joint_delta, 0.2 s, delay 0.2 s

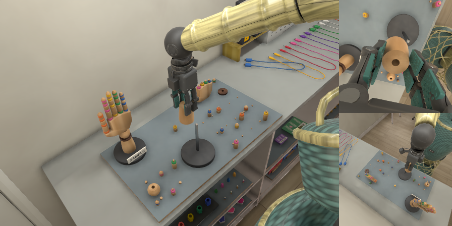R joints 169 4 23 109 -9 -63 -71, 604 -54 275, 0 0 -100, -99 -12 0, 42. Torso joints 426. Camera 26 308 892, 64 -33 -69, -54 -83 -11

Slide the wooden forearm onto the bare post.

R507542514536457507533490
